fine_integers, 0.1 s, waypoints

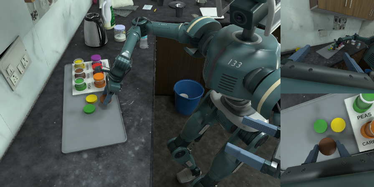R 511 -277 918, 42 -12 -90, -25 -97 1, 56. L 346 316 1240, 47 -88 -7, -88 -45 -16, 110. Base. Camera 682 512 1652, -30 -68 -67, -91 42 -1
51054,-27656,91832,29753,-3764,6890,5609,34606,31647,123981,15727,-11334,16203,11000,0,0,0

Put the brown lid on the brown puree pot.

52037,-34077,96075,29725,-3884,6862,5380,34606,31630,124016,15729,-11338,16203,11000,-13,-3,-2
